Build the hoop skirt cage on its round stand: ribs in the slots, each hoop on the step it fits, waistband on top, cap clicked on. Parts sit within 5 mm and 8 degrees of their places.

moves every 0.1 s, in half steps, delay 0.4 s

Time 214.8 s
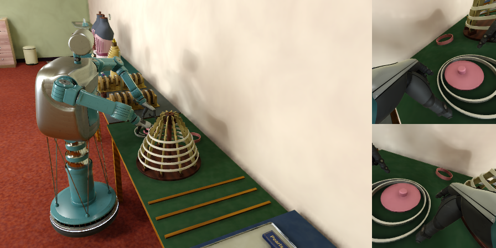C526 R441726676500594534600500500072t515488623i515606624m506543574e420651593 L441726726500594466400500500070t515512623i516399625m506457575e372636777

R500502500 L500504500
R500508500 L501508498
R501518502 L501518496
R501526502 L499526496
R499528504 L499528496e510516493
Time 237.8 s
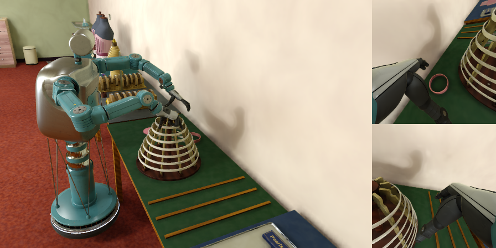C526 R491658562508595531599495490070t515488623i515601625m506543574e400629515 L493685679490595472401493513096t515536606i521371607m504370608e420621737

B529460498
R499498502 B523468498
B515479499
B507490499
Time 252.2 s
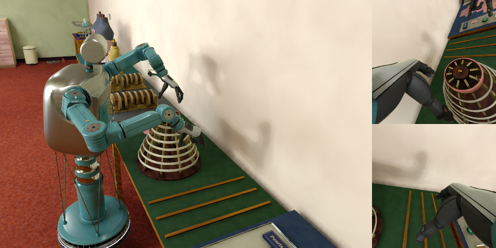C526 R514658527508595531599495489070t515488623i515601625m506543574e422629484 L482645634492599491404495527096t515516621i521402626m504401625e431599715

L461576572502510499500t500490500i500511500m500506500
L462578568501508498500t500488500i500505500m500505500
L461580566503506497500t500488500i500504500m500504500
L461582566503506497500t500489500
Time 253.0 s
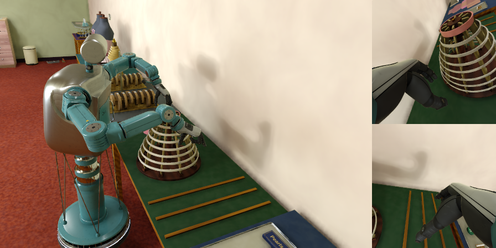C526 R514658527508595531599495489070t515488623i515601625m506543574e422629484 L466674667491599491409495541051t515489624i521423626m504423625e400620739

L462578568505504494500t500501500i500495501m500497501
L462578570507506494500
L462578570507506494500e453506497
L465576565505504496500
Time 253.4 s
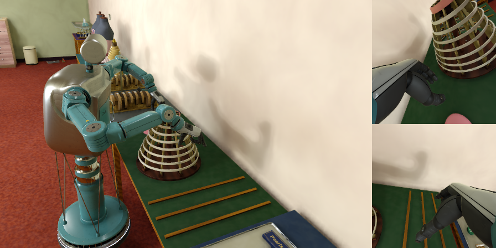C526 R514658527508595531599495489070t515488623i515601625m506543574e422629484 L458692682494600494411498545039t515481624i521428624m504426625e384625742

L473568550505504496500
L482560532
L492544515
L497526505
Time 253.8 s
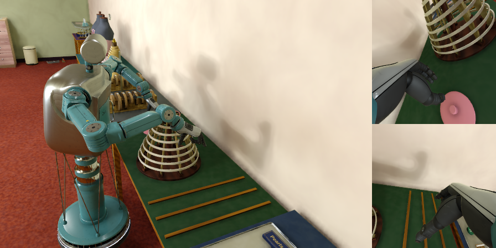C526 R514658527508595531599495489070t515488623i515601625m506543574e422630484 L450708696498600498413499549043t515482624i521424625m504424626e374626742

L501512502
hold
hold
hold
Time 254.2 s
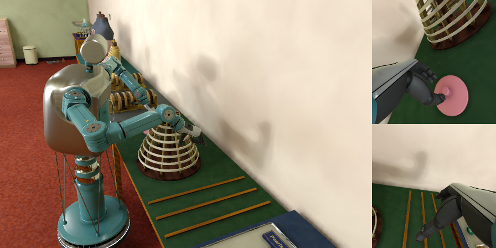C526 R515658527508595531599495489070t515488623i515601625m506543574e422630484 L446720702499600500414500550043t515482624i521424625m504424626e377627742

L500502500
L500506500
L500514500
L500522500
L501526498
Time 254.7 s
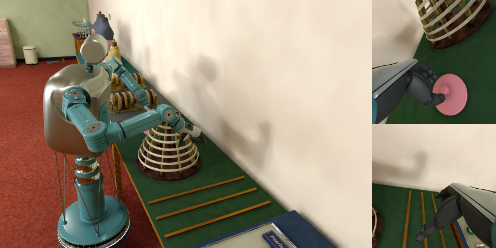C526 R514658527508595531599495489070t515488623i515601625m506543574e422630484 L446721703499600500413500550043t515482624i521424625m504424626e377627742

L499526498
L500524500
L500524500
L502520499
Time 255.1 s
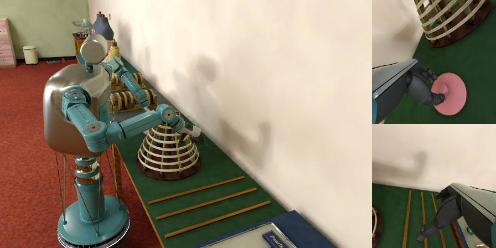C526 R514658527508595531599495489070t515488623i515601625m506543574e422630484 L446724702499600500413499550043t515482624i521424625m504424626e381628742

L500518500
L500512500
L500506500
L500502500
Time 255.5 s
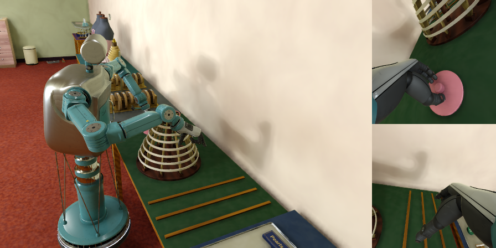C526 R514658527508595531599495489070t515488623i515601625m506543574e422630484 L447729702499600500413499550043t515482624i521424625m504424626e385629741

hold
hold
Lt500497500i500503500m500503500
Lt500495500i500505500m500506500
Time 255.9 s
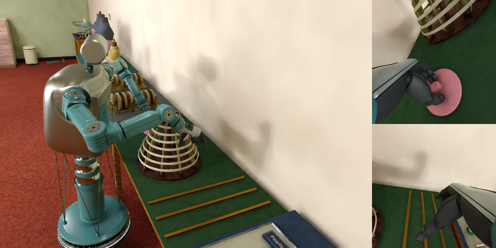C526 R514658527508595531599495489070t515488623i515601625m506543574e422630484 L446732702499600500413499550043t515482624i521424625m504424626e387630741

hold
Lt500496500i500505500m500506500
Lt500497500i500505500m500506500
Lt500497500i500505500m500506500
Lt500497500i500505500m500506500
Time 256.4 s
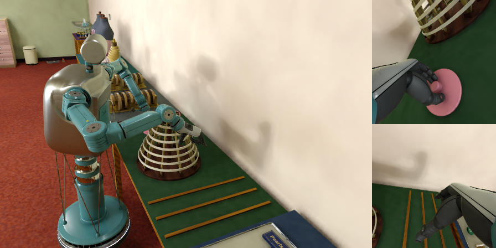C526 R514658527508595531599495489070t515488623i515601625m506543574e422630484 L446732702499600500413500550036t515479624i521428625m504428626e387630741

Lt500496500i500505500m500506500
Li500505500m500506500
Lt500496500i500505500m500506500
Lt499500500i500501500m500501500
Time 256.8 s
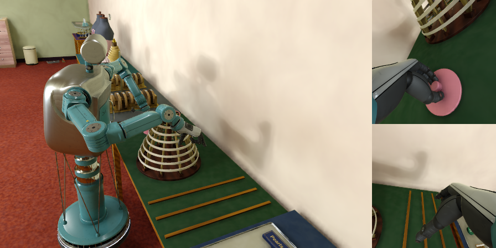C526 R514658527508595531599495489070t515488623i515601625m506543574e422630484 L446732702499600500413500550026t515475624i521434625m504435626e387630741

Lt500494499i500503499m500501499
Lt501489497i500505498m500502498
Lt501486496i500508497m500504497
Lm500504498
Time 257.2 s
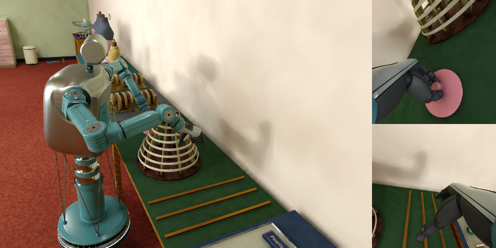C526 R514658527508595531599495489070t515488623i515601625m506543574e422630484 L447732702500600500413500550019t516474625i521438626m504440626e387630741

Lt501487497i499509497m500506498
hold
hold
hold
L499496498
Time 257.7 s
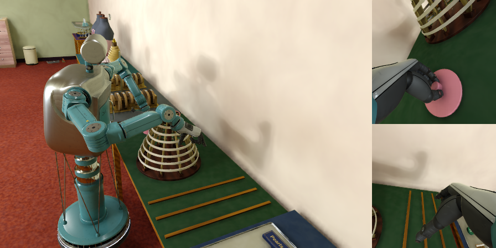C526 R514658527508595531599495489070t515488623i515601625m506543574e422630484 L446732702499600500413499550017t516471624i521439625m504440625e387630741

L499490498
L500476500
L501464502
L504452493
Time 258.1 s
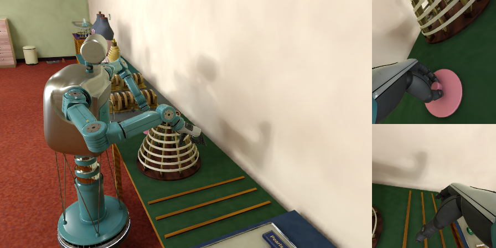C526 R514658527508595531599495489070t515488623i515601625m506543574e422630484 L446732702499600500413499550017t516472624i521439625m504441625e387629741

L508440483500502500500
L516430468498506501500
L524422455498508501500
L530418445498508501500
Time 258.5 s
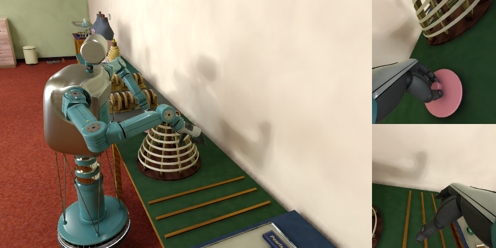C526 R514658527508595531599495489070t515488623i515601625m506543574e422630484 L447726702499600500413499550017t516472624i521439625m504441625e381628742

L531416441498506501500
L530414439498506501500
L530414439498506501500
L530416439498506501500
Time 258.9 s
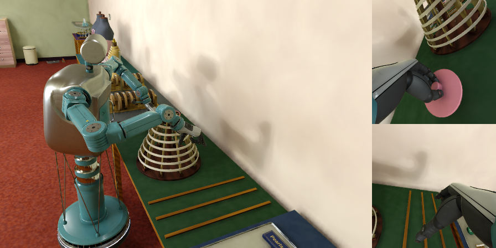C526 R514658527508595531599495489070t515488623i515601625m506543574e422630484 L451710695499600499416500554017t516472624i521439625m504441625e379626742

L531418437498506501500
L531418435498504501500
L529418435498502501500
L528420433498502501500
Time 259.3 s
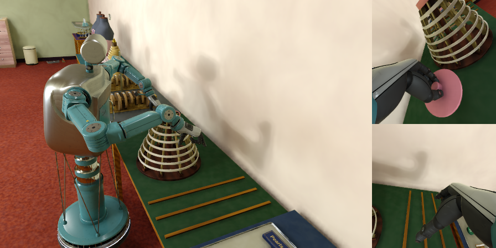C526 R514658527508595531599495489070t515488623i515601625m506543574e422630484 L457692682499600498418500557017t516472624i521439625m504441625e386625741

L529424429
L530426426
L530430424
L531434420500498500500t500486496m501504498
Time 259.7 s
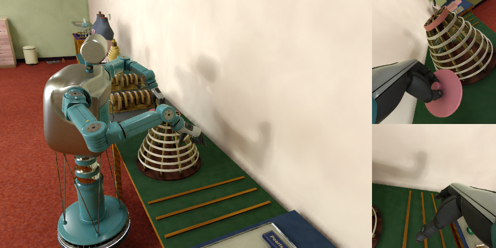C526 R514658527508595531599495489070t515488623i515601625m506543574e422630484 L463674668498600497420500560017t516472624i521439625m504441625e400621739

L530438416502496499500
L530442412501496498500
L529448408501494498500
L529456406501494498500
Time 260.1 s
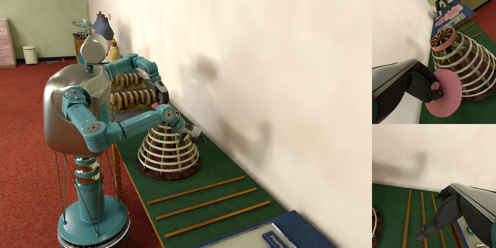C526 R514658527508595531599495489070t515488623i515601625m506543574e422630484 L470659652498600497420500560017t516472624i521439625m504441625e418614730

L528462404501492498500
L528470404501492498500e553462405
L525480407501492498500e544468408
L518496428501492498500e532484426
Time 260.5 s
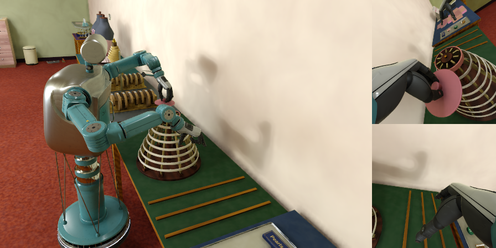C526 R514658527508595531599495489070t515488623i515601625m506543574e422630484 L476647633498600498418500557017t515472624i521439625m504440625e435606714

L513512452e520498455
L508524477499498498500
L502530493
L500524500
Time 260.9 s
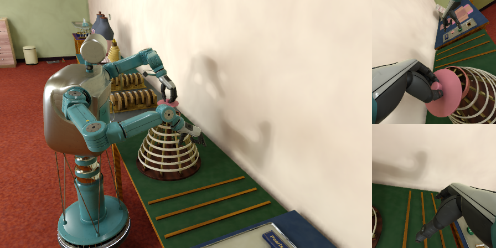C526 R514658527508595531599495489070t515488623i515601625m506543574e422630484 L482642613499600500414500552017t515472624i521439625m504440625e445600695

L500512500
L500504500
hold
hold
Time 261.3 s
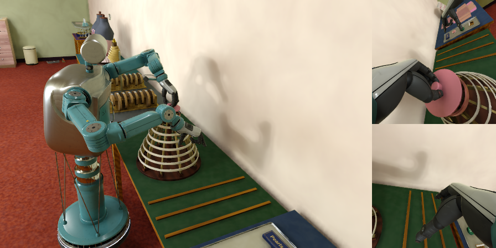C526 R514658527508595531599495489070t515488623i515601625m506543574e422630484 L483647608500600500414500550017t515472624i521439625m504440625e446602692

hold
L500502500501500502500
L500506500
L502510499
L502512499499500502500
L502512499
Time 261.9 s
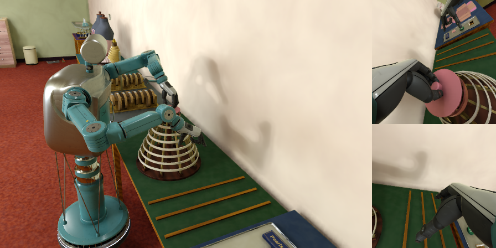C526 R514658527508595531599495489070t515488623i515601625m506543574e422630484 L483648608500600500414500550017t515472624i521439625m504440625e446602692

L502512499
L502512499
L500512500
L500512500
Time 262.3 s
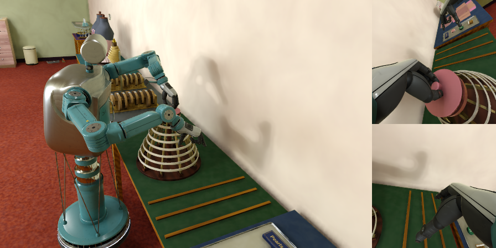C526 R514658527508595531599495489070t515488623i515601625m506543574e422630484 L483650608498600500414499550017t515472624i521439625m504440625e447604692

L500514500
L500514500
L501520502
L501524502
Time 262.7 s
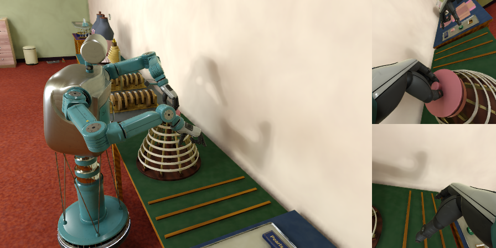C526 R514658527508595531599495489070t515488623i515601625m506543574e422630484 L484653608498600500414499550017t515472624i521439625m504440625e447605692

L501530502
L501532502
L499532502
L499534502
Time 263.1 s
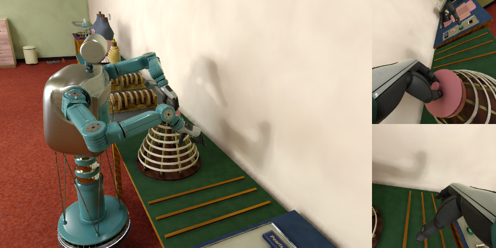C526 R514658527508595531599495489070t515488623i515601625m506543574e422630484 L484653608499600499414500550017t515472624i521439625m504440625e447606693

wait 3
L501532502
L501530502
L499526502
L499520502
L499514502502500501500
L499508502
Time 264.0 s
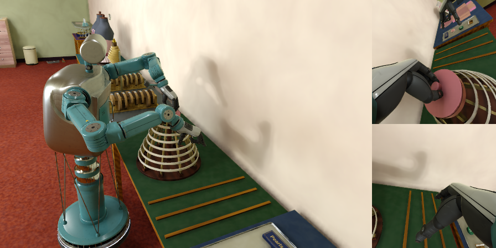C526 R514658527508595531599495489070t515488623i515601625m506543574e422630484 L484653608499600499414500550017t515472624i521439625m504441625e447606693

L499502502e499492496
L499496502
Lt501487497m500505498
L501494502
